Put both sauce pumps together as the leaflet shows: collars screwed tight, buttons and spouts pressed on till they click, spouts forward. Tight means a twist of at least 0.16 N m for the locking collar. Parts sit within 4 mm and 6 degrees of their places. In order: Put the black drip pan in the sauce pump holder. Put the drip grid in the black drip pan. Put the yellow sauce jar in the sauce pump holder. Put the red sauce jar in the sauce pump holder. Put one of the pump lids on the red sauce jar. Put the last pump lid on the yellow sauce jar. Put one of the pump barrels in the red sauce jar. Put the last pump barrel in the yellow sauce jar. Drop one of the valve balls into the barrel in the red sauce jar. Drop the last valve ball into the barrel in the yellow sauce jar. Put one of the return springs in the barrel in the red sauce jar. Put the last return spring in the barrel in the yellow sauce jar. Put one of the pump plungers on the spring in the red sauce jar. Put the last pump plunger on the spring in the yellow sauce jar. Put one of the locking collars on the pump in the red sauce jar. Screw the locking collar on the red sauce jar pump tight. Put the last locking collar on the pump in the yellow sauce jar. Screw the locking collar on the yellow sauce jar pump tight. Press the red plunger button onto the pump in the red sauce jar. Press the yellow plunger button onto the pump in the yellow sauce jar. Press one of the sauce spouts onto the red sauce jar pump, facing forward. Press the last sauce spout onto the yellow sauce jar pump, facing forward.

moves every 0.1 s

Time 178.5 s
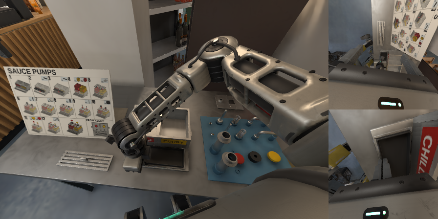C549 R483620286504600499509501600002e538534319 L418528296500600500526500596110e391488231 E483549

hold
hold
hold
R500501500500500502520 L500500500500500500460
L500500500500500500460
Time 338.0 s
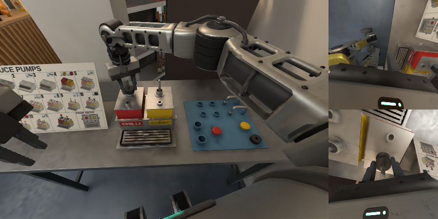C549 R467583349500600500416500446040e532525318 L440560271500600500509500600022e380511230 E483549

hold
R500501500500523500500
R500501500500546500500
R500501500500553500500
R500501500500554500500
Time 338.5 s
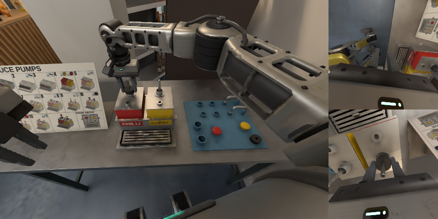C549 R467583349500600500400500498040e532525318 L440560271500600500509500600022e380511230 E483549

R500501500500554500500
R500501500501554500500
R500501500501555500500
R500501500500555500500e499496500
R500501500500554500500
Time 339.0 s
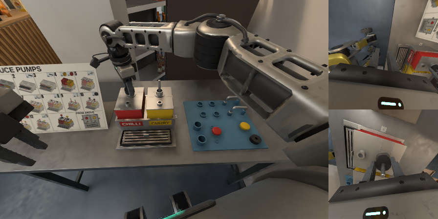C549 R467584349500600500448500585040e532525318 L440560271500600500509500600022e380511230 E483549

R500501500500554499500
R500501500500554499500
R500501500500554500500
R500501500500555500500
R500501500500555499500
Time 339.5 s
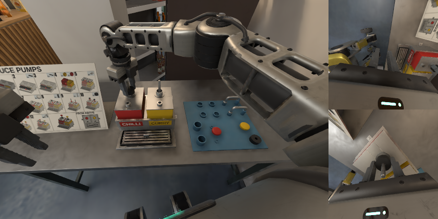C549 R467584349499600500547500588040e532524318 L440561271500600500509500600022e380511230 E483549

R500501500500554499500
R500501500500554500500
R500501500500555500500
R500501500500555500500
R500501500500554500500
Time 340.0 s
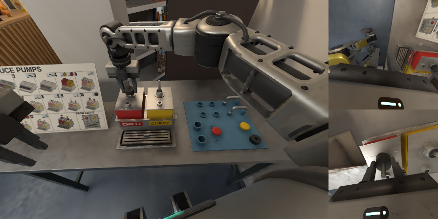C549 R467584349500600500600500504040e532523318 L440561271500600500509500600022e380511230 E483549

R500501500500554500500
R500501499500554500500
R500501499499554500500
R500501500499555500500e497496499
R500501500500555500500
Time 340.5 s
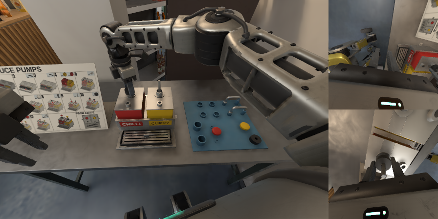C549 R467584349500600500546500411040e531522317 L440561271500600500509500600022e380511230 E483549

R500501500500554500500
R500501500499550500500
R500501500500532500500
R500501500500511500500
hold
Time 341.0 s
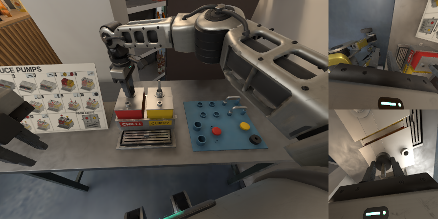C549 R467585349500600500488500401040e531520317 L440561271500600500509500600022e380511230 E483549

hold
R500501500500500500514
R500501500500500500511
hold
hold
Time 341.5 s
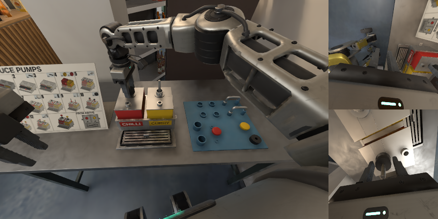C549 R467585349500600500488500401051e531521317 L440561271500600500509500600022e380511230 E483549

R500500500500487500500
R500500500499465500500
R500500500499451500500
R499500500500446500500
R500500500500445500500
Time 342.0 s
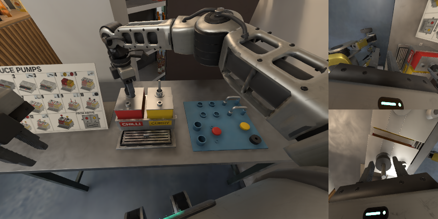C549 R467585349500600500552500414051e531522317 L440561271500600500509500600022e380511230 E483549

R500500500500445500500
R500500500500446501500
R500500500500446500500
R500500500500445500500
R500500500500445500500
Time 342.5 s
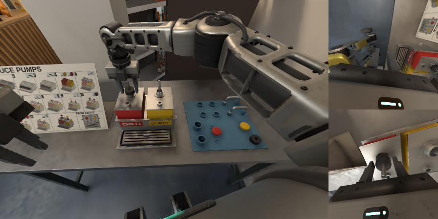C549 R467585349500600500600500502051e532523318 L440561271500600500509500600022e380511230 E483549

R500500500500445500500
R500500500500445500500
R500500500499446500500
R500500500499446500500
R500500500500445500500
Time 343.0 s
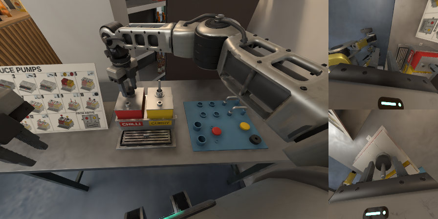C549 R467585349500600500549500587051e532525318 L440561271500600500509500600022e380511230 E483549

R500500500500445501500
R500500500500445501500
R500500500500445500500
R500500500500446500500
R500500500500446500500
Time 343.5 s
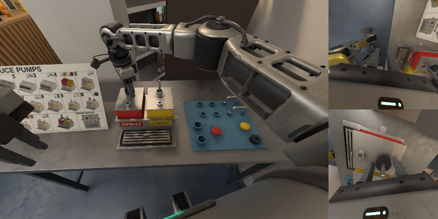C549 R467585349500600500449500586051e532525318 L440561271500600500509500600022e380511230 E483549

R500500500500445500500
R500500500500445500500
R500500500500446500500
R500501500500446500500
R500501500500458500500
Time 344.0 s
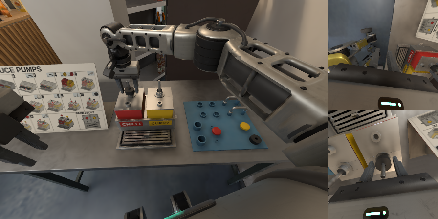C549 R467585349500600500400500491051e532526318 L440561271500600500509500600022e380511230 E483549

R500500500500480500500
R500499500500495500500
hold
hold
R500500500500500500460
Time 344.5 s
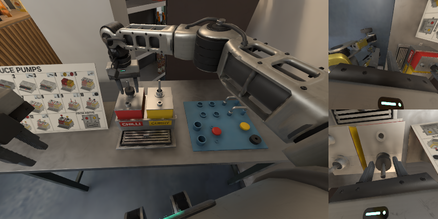C549 R467585349500600500402500481050e532526318 L440561271500600500509500600022e380511230 E483549

R500500500500500500460
R500500500500500500460
hold
R500500500500513500500
R500500500500535500500
R500501500500549500500
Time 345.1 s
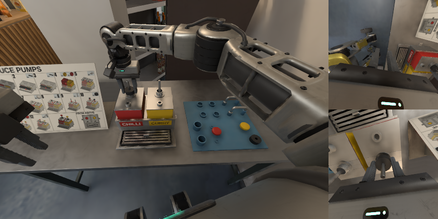C549 R467585349500600500400500506040e532526318 L440561271500600500509500600022e380511230 E483549

R500501500500554500500
R500501500500555500500e498496500
R500501500500555500500
R500501500500555500500
R500501500500554500500
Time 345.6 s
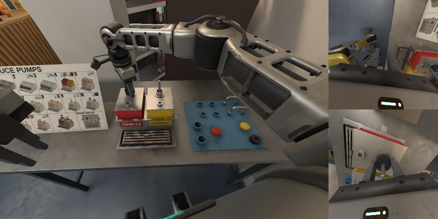C549 R467585349500600500455500589040e532525318 L440561271500600500509500600022e380511230 E483549

R500501500500554500500
R500501500500555500500
R500501500500555500500
R500501500500555500500
R500501500500555500500
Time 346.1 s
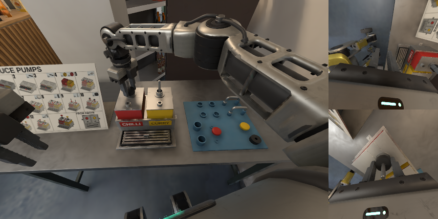C549 R467585349500600500545500589040e532525318 L440561271500600500509500600022e380511230 E483549

R500501500500555500500
R500501500500555499500
R500501500500555499500
R500501499500554500500
R500501499500554500500
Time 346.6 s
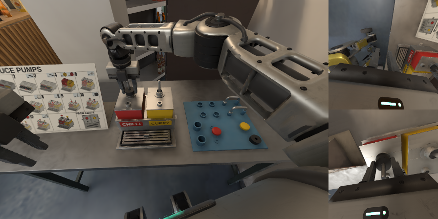C549 R467585349500600500600500496040e532524318 L440561271500600500509500600022e380511230 E483549

R500501500500555500500
R500501500500555500500e499494499
R500501500500555500500
R500501500500555499500
R500501500500555500500
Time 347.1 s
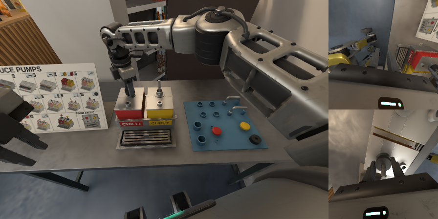C549 R467585349500600500546500411040e531521317 L440560271500600500509500600022e380511230 E483549

R500501500500555500500
R500501500500542500500
R500500500500520500500
hold
hold
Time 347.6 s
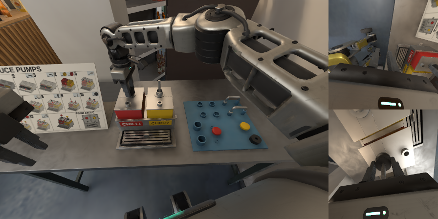C549 R467585349500600500488500401040e531520317 L440560271500600500509500600022e380511230 E483549

R500500500500500500515
R500500500500500500511
R500500500500496500500
R500500500500477500500
R500500500500456500500
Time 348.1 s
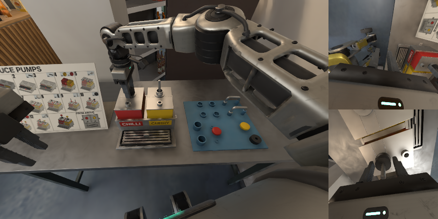C549 R467585349500600500503500400051e531521317 L440560271500600500509500600022e380511230 E483549

R500500501500447500500
R500500500500445500500
R500500500500445500500
R500500500500446500500
R500500500500446500500
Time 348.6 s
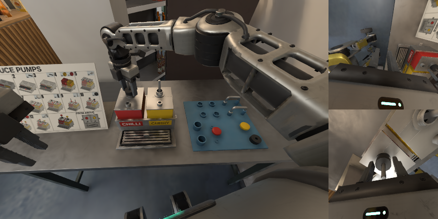C549 R467585349500600500582500443051e532522318 L440560271500600500509500600022e380511230 E483549

R500501500500445500500
R500500500500445500500
R499500500500445500500
R500500500500445500500
R500500500500445500500
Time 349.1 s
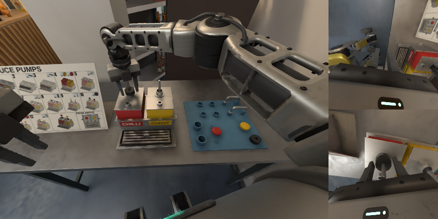C549 R467585349500600500586500552051e532524318 L440561271500600500509500600022e380511230 E483549

R500500500500446500500
R500500500500446500500
R500500500500445500500
R500500500500445500500
R500500500499445500500
